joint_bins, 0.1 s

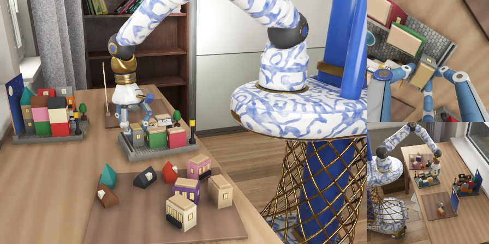R joints -27 58 -50 101 56 53 -54, 521 -67 66, -4 1 -100, 100 9 -4, 32, tips 0 -35 147, 15 10 146, -15 10 145. Torso joints 531. Base. Camera 617 835 447, -26 -89 -37, -96 28 -1

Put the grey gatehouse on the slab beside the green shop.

129 129 129 128 128 127 128 30 128 128 128 128 128 128 128 128 128 128 128 128 128
